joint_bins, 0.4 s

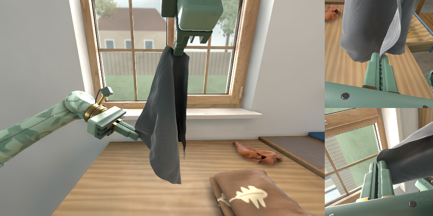R joints 157 16 -70 91 117 -125 22, 553 -37 1251, 90 7 -43, -43 -3 -90, 2. L joints 111 41 -64 85 -65 89 -88, 580 81 1019, -20 -90 -39, -96 27 -11, 2. Torso joints 103. Base. Head 0 14. Camera 281 0 1179, 97 0 -25, 0 -100 0

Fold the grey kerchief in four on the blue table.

123 131 132 131 128 133 125 0 148 147 124 144 106 128 143 0 128 128 128 128 128 128
